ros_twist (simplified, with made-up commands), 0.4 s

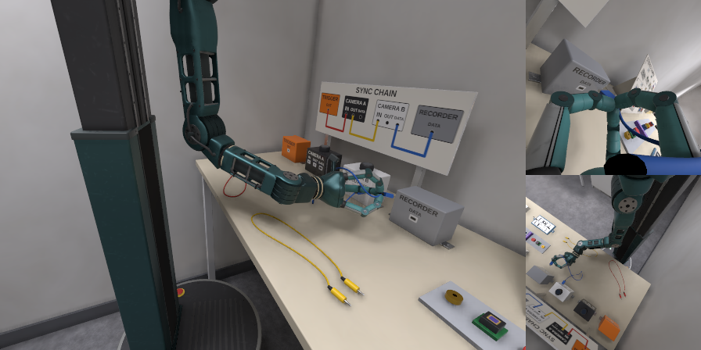R 517 -176 120, 93 -38 5, -37 -87 32, 3, tips 0 -6 134, 9 5 138, -11 6 137. Base. Camera 129 -652 377, 16 91 -38, 99 -16 4

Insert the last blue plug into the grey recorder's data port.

twist: {linear: {x: 0.089, y: -0.043, z: -0.117}, angular: {x: 0.62, y: 0.09, z: -0.01}}
gripper: {position: 0.000}
thumb: {thumb_x: 0.000, thumb_y: 0.002, thumb_z: -0.001}
index: {index_x: 0.000, index_y: 0.000, index_z: 0.000}
middle: {middle_x: 0.000, middle_y: 0.000, middle_z: 0.000}
cmd_vel: {linear: {x: 0.000, y: 0.000}, angular: {z: 0.000}}
